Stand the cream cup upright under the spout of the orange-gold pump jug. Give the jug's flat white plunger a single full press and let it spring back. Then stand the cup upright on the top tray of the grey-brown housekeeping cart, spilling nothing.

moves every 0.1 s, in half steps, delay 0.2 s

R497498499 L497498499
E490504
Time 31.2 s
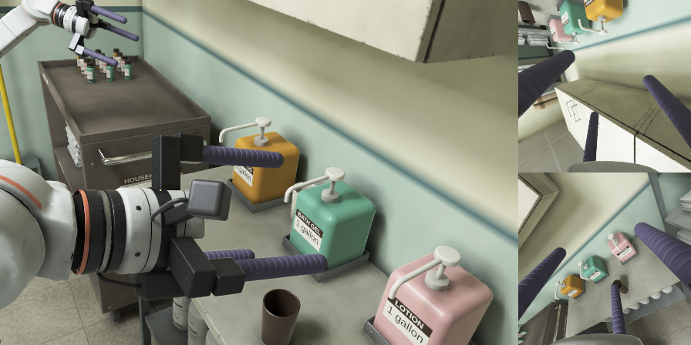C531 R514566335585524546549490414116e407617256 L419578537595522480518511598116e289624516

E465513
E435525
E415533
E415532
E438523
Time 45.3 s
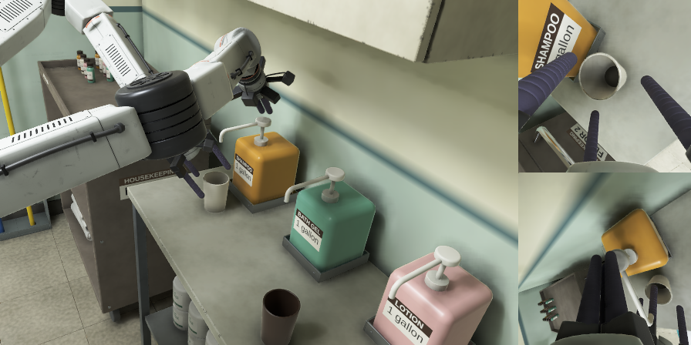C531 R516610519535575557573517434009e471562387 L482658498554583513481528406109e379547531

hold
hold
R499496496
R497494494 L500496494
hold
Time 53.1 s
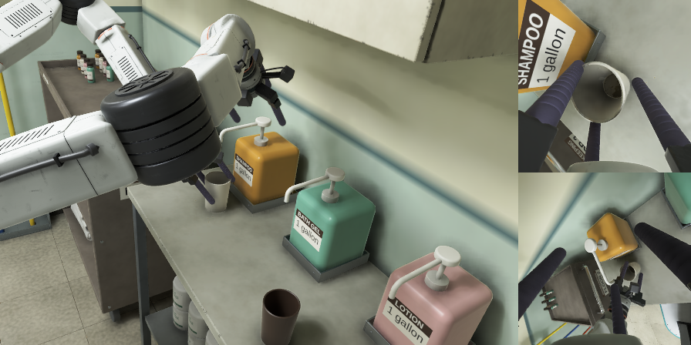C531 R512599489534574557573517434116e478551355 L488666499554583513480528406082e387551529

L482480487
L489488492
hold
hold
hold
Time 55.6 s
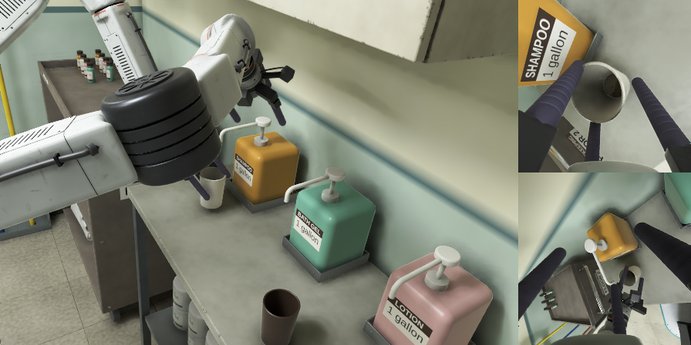C531 R512598489534574557573517434116e478550355 L485661497554583513480528406082e400524497

L499498499e517498472
Le515498473
Le514498474
L494496500e511498477
L480492506500496500500e501494484
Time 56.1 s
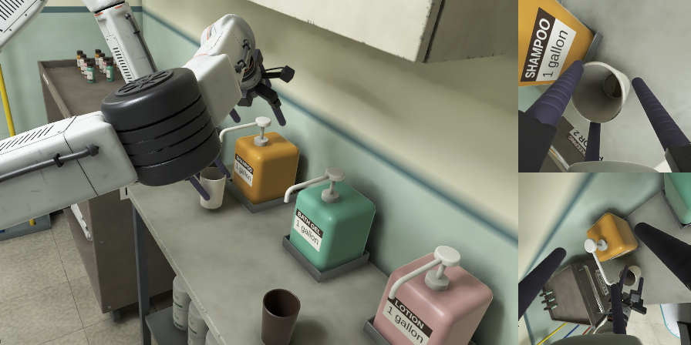C531 R512599489534574557573517434116e478551355 L485661497554583513480528406082e403522489

L463488512500492500500e487488496
L438482523500488500500e470480507
L417474536500484500500e455470512
L411466547500482500500e444466512
L413462554500482500500e439466507
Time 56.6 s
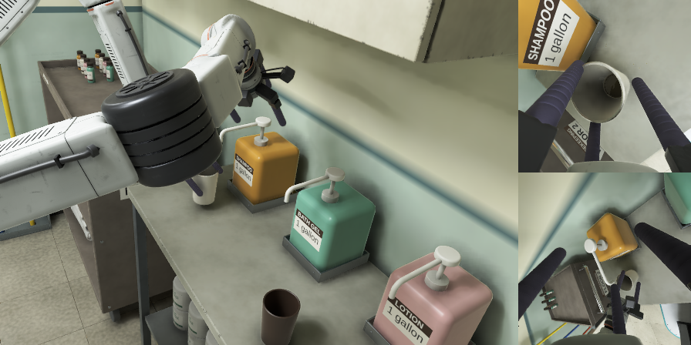C531 R513599489534574557573517434116e478551355 L477659500553583517485528405082e399518487

R499498499 L421458563501480501500e438466500
L427452568501480501500e436468493
L431448573501480501500
L434448575501480501500
L435452577501480501500
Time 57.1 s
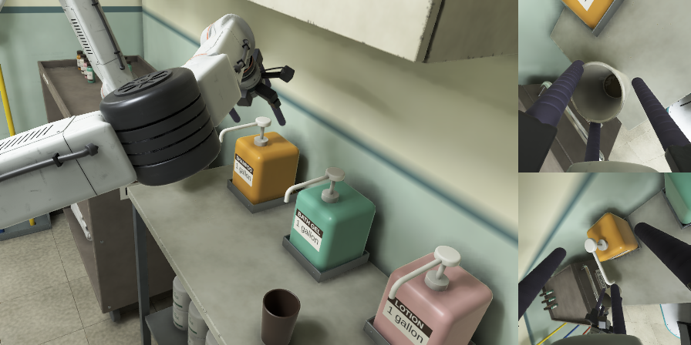C531 R512599489534574557573517434116e478551355 L454649516550583525502528404082e380508489

L435454580500480500500
L437460584500480500500
L437468587501480501500
L437474590501480501500
L438480591503480500500
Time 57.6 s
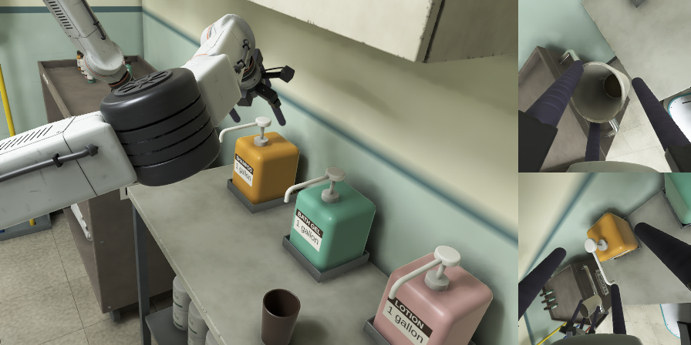C531 R512598489534574557573517434116e478551355 L437637538545583533520527406082e363502487

L441486594503480500500
L443492595501478501500
L441498594501480501500
L444498594501480501500
L444498594501480501500
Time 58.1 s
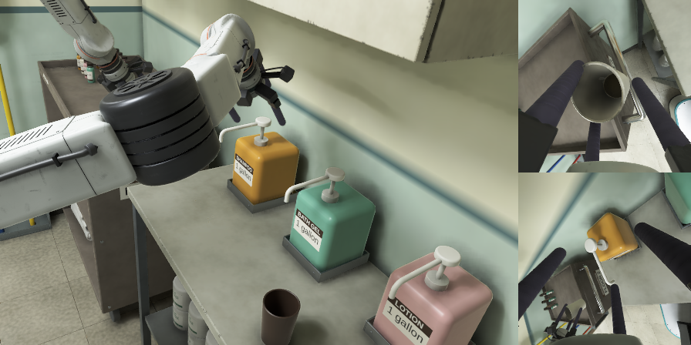C531 R512599489534574557573517434116e478551355 L420633563537583541537527411082e356502491

L443498592503480500500
L443500592503482500500
L444506591500484500500
L445522584500480500500
L452540571503476500500
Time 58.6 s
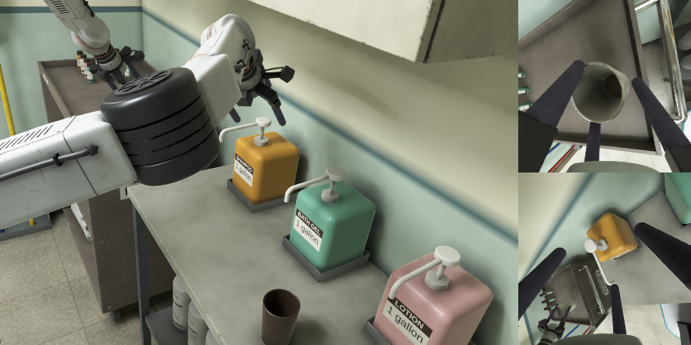C531 R512599489534574557573517434116e478551355 L405634590529583548552528419082e355507501

L469548543503480500500
L483548517503488500500
L493536504503494500500
L496524499
L499520496
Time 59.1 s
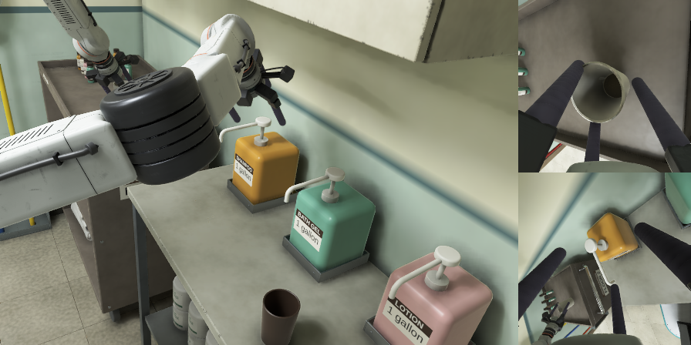C531 R512599490534575557573517434116e478551355 L394645606521583552565528429082e359516513

L499518496
L500510497
hold
hold
hold
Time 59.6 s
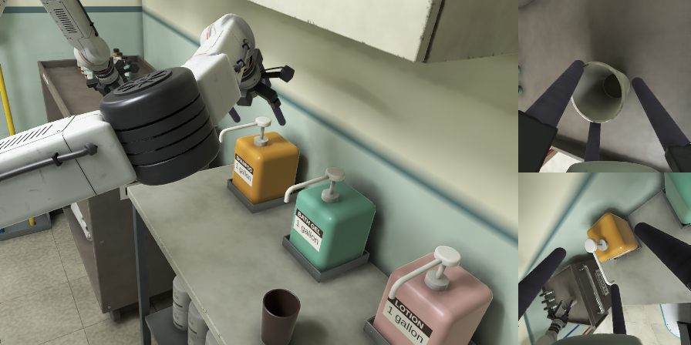C531 R512599489534574557573517434116e478551355 L394651607520582553566529430082e359520517

hold
hold
L497500497
L499504499
hold
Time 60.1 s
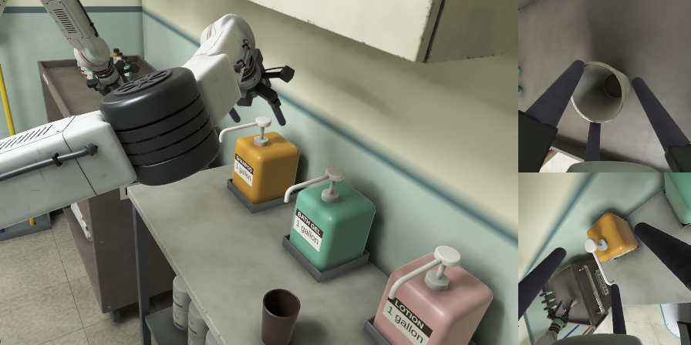C531 R512599489534574557573517434116e478551355 L394651607520583553566529430082e359520517

hold
hold
L499506499499500501527
hold
hold
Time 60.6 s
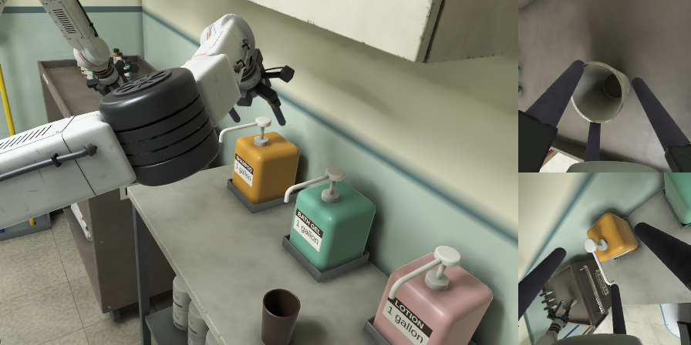C531 R512599489534574557573517434116e478551355 L394651607521582553566529430082e359520517

L499504499
hold
hold
L496486490
L494472486
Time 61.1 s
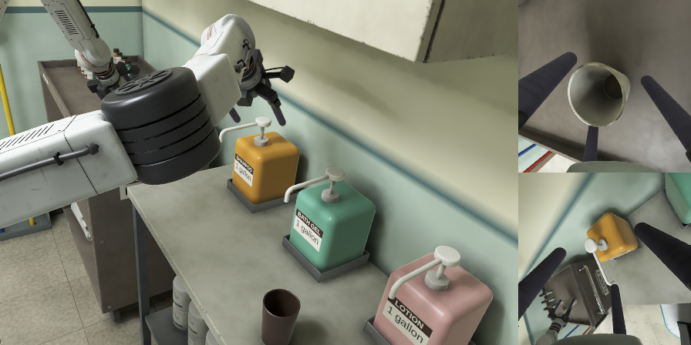C531 R512599490534575557573517434116e478551355 L394652607520583552565528430109e359521518

L491458477
L487448470
L486442463500500500503
L484438459
L484436459500500500506
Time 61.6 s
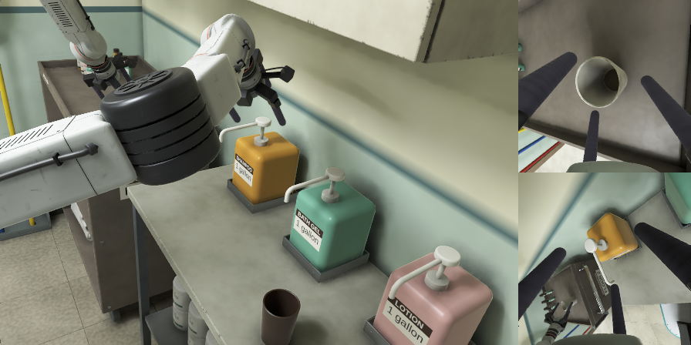C531 R512599490534575557573517434116e478551355 L393644603520583553565529430109e358515511

L484438459
L488448466
L490462476
L493478487
L497490494
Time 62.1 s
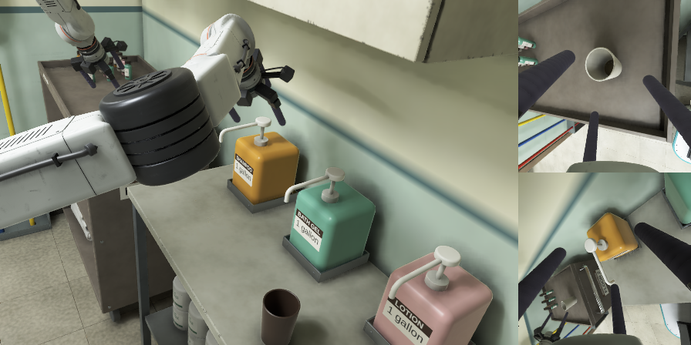C531 R512598489534574557573517434116e478551355 L389628592520583553565529430115e354504495

hold
hold
hold
hold
hold
